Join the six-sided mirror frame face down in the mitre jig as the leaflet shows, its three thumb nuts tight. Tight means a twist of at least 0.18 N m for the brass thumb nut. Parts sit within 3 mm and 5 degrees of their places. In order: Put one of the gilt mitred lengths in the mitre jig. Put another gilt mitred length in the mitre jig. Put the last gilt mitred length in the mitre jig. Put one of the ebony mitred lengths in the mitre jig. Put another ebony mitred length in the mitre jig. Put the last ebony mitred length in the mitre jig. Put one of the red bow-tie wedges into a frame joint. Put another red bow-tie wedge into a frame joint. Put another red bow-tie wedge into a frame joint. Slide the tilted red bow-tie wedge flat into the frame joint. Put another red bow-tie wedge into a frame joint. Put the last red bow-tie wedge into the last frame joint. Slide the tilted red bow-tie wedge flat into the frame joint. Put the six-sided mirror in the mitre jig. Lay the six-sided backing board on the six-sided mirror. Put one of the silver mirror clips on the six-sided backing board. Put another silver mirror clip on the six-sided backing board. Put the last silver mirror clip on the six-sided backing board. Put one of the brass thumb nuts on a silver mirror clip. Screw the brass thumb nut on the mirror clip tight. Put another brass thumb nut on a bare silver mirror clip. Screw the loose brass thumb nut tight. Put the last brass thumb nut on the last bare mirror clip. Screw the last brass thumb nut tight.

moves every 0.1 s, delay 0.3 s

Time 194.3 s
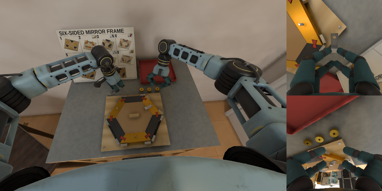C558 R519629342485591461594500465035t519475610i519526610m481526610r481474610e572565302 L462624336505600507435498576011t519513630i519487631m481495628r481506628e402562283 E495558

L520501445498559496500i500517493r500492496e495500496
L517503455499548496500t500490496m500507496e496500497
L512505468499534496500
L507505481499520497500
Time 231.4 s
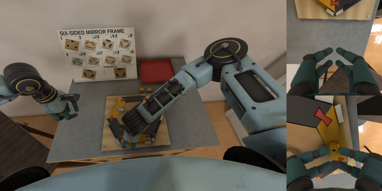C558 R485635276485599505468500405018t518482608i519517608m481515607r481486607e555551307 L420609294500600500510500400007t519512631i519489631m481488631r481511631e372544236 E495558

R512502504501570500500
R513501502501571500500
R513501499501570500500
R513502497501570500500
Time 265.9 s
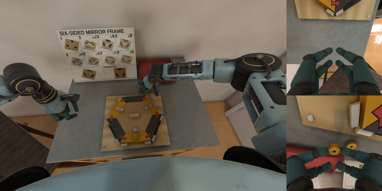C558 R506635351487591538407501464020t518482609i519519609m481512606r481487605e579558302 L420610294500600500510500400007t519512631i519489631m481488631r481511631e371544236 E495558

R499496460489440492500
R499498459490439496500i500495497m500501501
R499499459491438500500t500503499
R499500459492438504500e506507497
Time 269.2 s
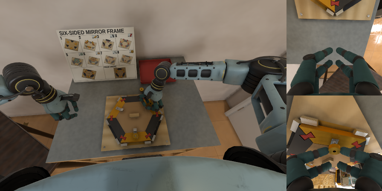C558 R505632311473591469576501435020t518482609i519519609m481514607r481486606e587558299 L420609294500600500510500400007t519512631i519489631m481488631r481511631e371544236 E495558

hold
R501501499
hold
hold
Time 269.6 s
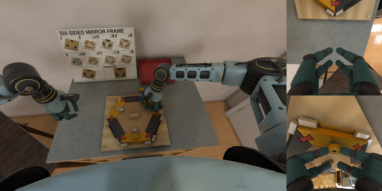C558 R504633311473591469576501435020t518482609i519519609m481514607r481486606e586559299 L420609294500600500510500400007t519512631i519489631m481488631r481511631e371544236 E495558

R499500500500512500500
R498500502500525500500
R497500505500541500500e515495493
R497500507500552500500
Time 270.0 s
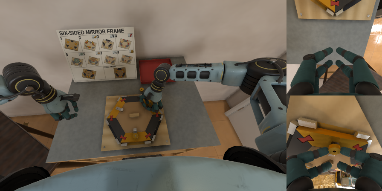C558 R504634311473591469576501434020t518482609i519519609m481514607r481486606e586559299 L420609294500600500510500400007t519512631i519489631m481488631r481511631e371544236 E495558

R497499509500558500500
R498499510500559501500
R500499509500553501500
R500499507500544501500i500496498
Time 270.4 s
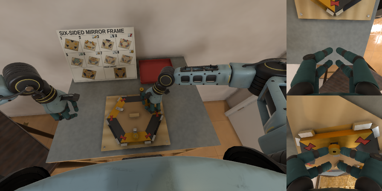C558 R503634313462592486536501407020t518482609i519519609m481514607r481486606e591558297 L420609294500600500510500400007t519512631i519489631m481488631r481511631e371544236 E495558

R501499504500528501500t500501499i500499499
Rt500499500i500501500m500501500r500499500
Rt500496500i500503500m500503500r500497500
Rt500495500i500504500m500506500r500494500
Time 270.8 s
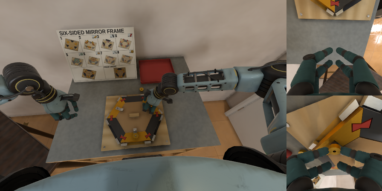C558 R502634317460591510478501402020t518482609i519519609m481514607r481486606e594558295 L420609294500600500510500400007t519512631i519489631m481488631r481511631e371544236 E495558

Rt500494500i500505500m500508501r500493501
Rt500497500i500503500m500507502r500493502
Ri500501500r500495502
Ri500499500r500497502
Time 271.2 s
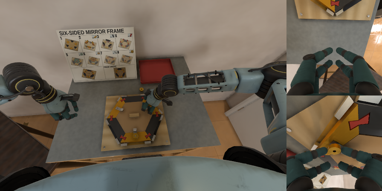C558 R502634317461591512471501404028t518478609i519522609m481517607r481483606e595558295 L420609294500600500510500400007t519512631i519489631m481488631r481511631e371544236 E495558

hold
R500498499
R500497499
R500496499500498499500t500501500
R501496497499488495500t500502499i500497499m500497499r500503499
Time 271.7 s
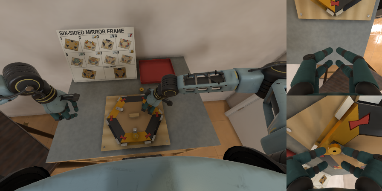C558 R503634317461591512471501404032t518476609i519524609m481523609r481477609e595558295 L420609294500600500510500400007t519512631i519489631m481488631r481511631e371544236 E495558

R501496495498475491500t500503500i500497500m500498500r500502500
R502498492499459487500t500502499i500497499m500497499r500503499
R501499490500449485500t500500501i500500501m500500501r500500501e474488516
R502501490502449485500t500500501i500500501m500500501e470490516
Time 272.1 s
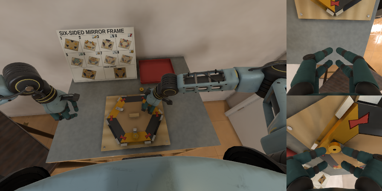C558 R502633317462592511475501403030t518477609i519523609m481523609r481477609e594557295 L420609294500600500510500400007t519512631i519489631m481488631r481511631e371544236 E495558

R502501491503456486500r500500501e472489514
R503501494503471491500t500501500
hold
R502500498501495498500
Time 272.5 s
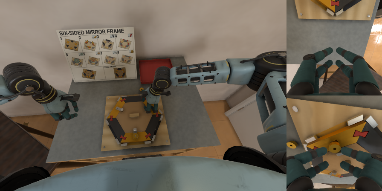C558 R503633314476597494527501404027t518478609i519521609m481521609r481479609e586554300 L420609294500600500510500400007t519512631i519489631m481488631r481511631e371544236 E495558

hold
hold
hold
R501502500t500505500i500495500m500495500r500505500
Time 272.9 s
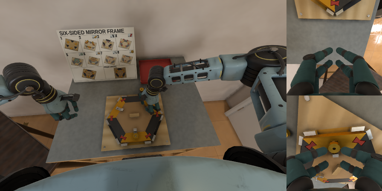C558 R504633313486599492550500414026t518479609i519521610m481521609r481479609e582552302 L420609294500600500510500400007t519512631i519489631m481488631r481511631e371544236 E495558

R501504500
R501505499t500505500i500494500m500495500r500505500
R500503499500503500500t500501498i500497498m500498498r500502498
R500503501500515500500t500502498i500496497m500497497r500503497
R499503504500530500500m500498498
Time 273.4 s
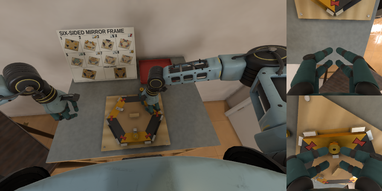C558 R504634313487599492551500414020t518482609i519518610m481518609r481482609e582552302 L420609294500600500510500400007t519512631i519489631m481488631r481511631e371544236 E495558

R499502507500548500500
R500502510500562501500
R502502511500570501500e502502499
R504502511500573501500
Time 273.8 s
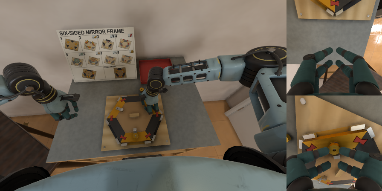C558 R504634314486599494537500407018t518483608i519517608m481515607r481485607e582553302 L420609294500600500510500400007t519512631i519489631m481488631r481511631e371544236 E495558

R507501510500574501500
R509502509500575500500
R511502507500575500500
R512502505501574500500e496511500
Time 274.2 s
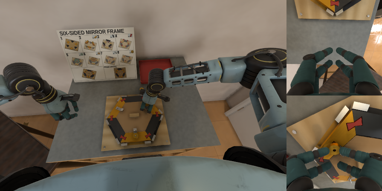C558 R504635318486599506463500407018t518483608i519518608m481514607r481486606e582554302 L420609294500600500510500400007t519512631i519489631m481488631r481511631e371544236 E495558

R513502503501574500500e496510500
R513502500501574500500e495511500
R513502497501575500500e494512500
R513502495501575500500e494511500
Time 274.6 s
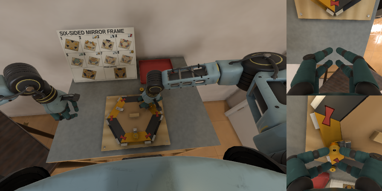C558 R507635320495599514405500468018t518483608i519518608m481514607r481486606e582557302 L420610294500600500510500400007t519512631i519489631m481488631r481511631e371544236 E495558

R511502493501574500500
R510502491500574500500
R507502489500574500500
R505502488500575499500e498514497
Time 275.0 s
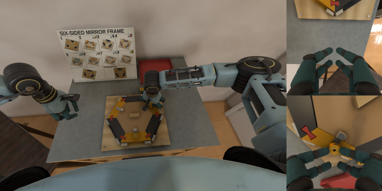C558 R511635320508599513415500552018t518483608i519518608m481514607r481486606e580560302 L420609294500600500510500400007t519512631i519489631m481488631r481511631e371544236 E495558

R502502488500575499500e498513497
R500502487500575499500e500513496
R498502488500574499500e502515494
R496502489500573499500e503514494
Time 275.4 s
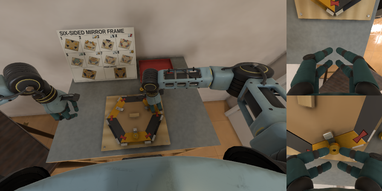C558 R514635316515599502485500599018t518483608i519517608m481514607r481486606e579565301 L420609294500600500510500400007t519512631i519489631m481488631r481511631e371544236 E495558

R495502492500565500500
R495502494500553500500t500501500i500498500
R497501496499534500500i500499500
Rt500499500i500501500m500501500r500499500
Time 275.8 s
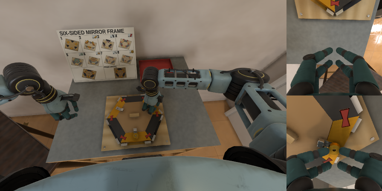C558 R512635312511599490565500576018t518483608i519517608m481514607r481486606e580569299 L420609294500600500510500400007t519512631i519489631m481488631r481511631e371544236 E495558

R501499498t500497500i500503500m500503500r500497500
R502498499500500500500
R504497500500487500500
R505497502500471500500
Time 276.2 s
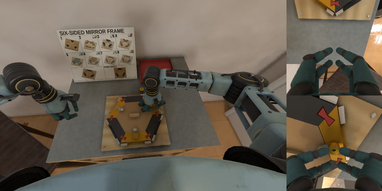C558 R510634311506599486593500537019t518482608i519518608m481514607r481486606e581572298 L420609294500600500510500400007t519512631i519489631m481488631r481511631e371544236 E495558

R507497504500453500500m500502500r500498500
R508498506500440500500m500503501r500497501e495486507
R507499508500432500500t500500501i500500501r500497502
R506499510500429500500i500501501m500503502r500497502
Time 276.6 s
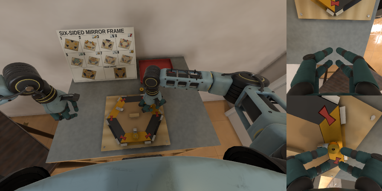C558 R511634311507599486587500548024t518480608i519520608m481517607r481483607e581571298 L420609294500600500510500400007t519512631i519489631m481488631r481511631e371544236 E495558

R503500511500428500500
R501499511501428500500e500486504
R499500510500428500500e500485504
R497499510500428500500e502485503
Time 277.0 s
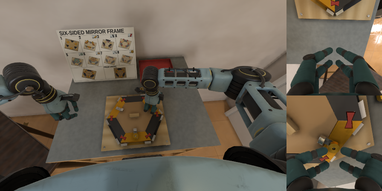C558 R514633314515599495531500595025t518479609i519520608m481520608r481481608e579567300 L420609294500600500510500400007t519512631i519489631m481488631r481511631e371544236 E495558

R494499509500428500500e503487502
R492499507501428500500e504488501
R490500505500428500500t500499500e504489501
R490500503500428500500e505490500
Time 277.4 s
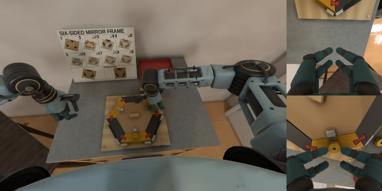C558 R513634318513599508449500586025t518479609i519521609m481521609r481480609e580562301 L420609294500600500510500400007t519512631i519489631m481488631r481511631e371544236 E495558

R489500500500428500500e505490500
R489499498500427501500e506491499
R490499495500427500500e506492499
R491499493500428501500e503491500
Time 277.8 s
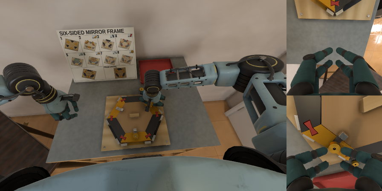C558 R510634321503599515402500518026t518479609i519521609m481521609r481479609e581558302 L420609294500600500510500400007t519512631i519489631m481488631r481511631e371544236 E495558

R493500490500428500500
R494499489501428501500
R496499488500428501500
R499499488500429501500
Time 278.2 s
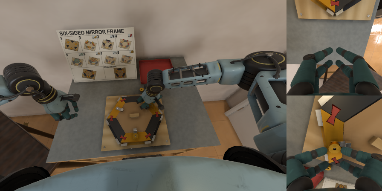C558 R505634319490599512422500437026t518479609i519521609m481521609r481479609e583555301 L420609294500600500510500400007t519512631i519489631m481488631r481511631e371544236 E495558

R501499489500437500500
R502500491500448500500e496496502
R502500494500467500500
hold
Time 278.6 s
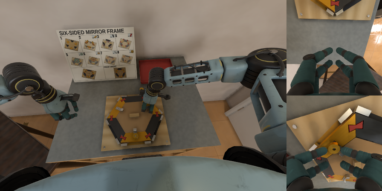C558 R503633316484599500496500400026t518479609i519521609m481521609r481479609e583553302 L420609294500600500510500400007t519512631i519489631m481488631r481511631e371544236 E495558

hold
hold
hold
R501502499t500505500i500495500m500495500r500504500
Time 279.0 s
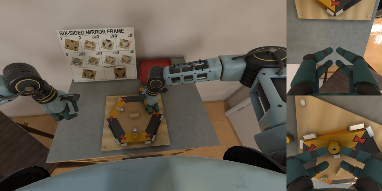C558 R504634313486599493542500409026t518479609i519521609m481521609r481479609e582553302 L420609294500600500510500400007t519512631i519489631m481488631r481511631e371544236 E495558

R500504499
R500504499t500505500m500495500r500504500
R501503499501502501500t500501499i500498499m500498499r500502499
R500502501501514501500t500502498i500496498m500497498r500503498
R500502503500530500500
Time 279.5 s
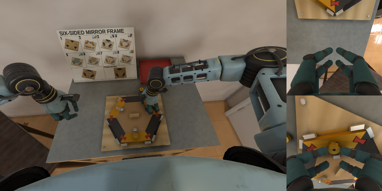C558 R504634313486599493542500409020t518482609i519518609m481518609r481482609e582553302 L420609294500600500510500400007t519512631i519489631m481488631r481511631e371544236 E495558

R500502507500548500500i500497499
R501502510500562500500
R503501511500570501500e501504499
R505501511500573501500e499503500
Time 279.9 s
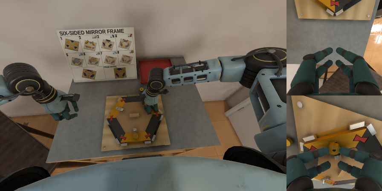C558 R503635314485599496529501404018t518483608i519517608m481515608r481485607e582554302 L420609294500600500510500400007t519512631i519489631m481488631r481511631e371544236 E495558

R508502510500574501500
R510502508500575501500
R512502506500575500500
R513501504500574500500
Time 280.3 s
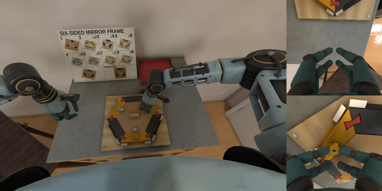C558 R504635318486599507455500410018t518483608i519518608m481514607r481486607e583555302 L420609294500600500510500400007t519512631i519489631m481488631r481511631e371544236 E495558

R513502501501574500500e495511500
R514502499501574500500e495510500
R513501496501575500500e494511500
R513501494500575500500e495512499
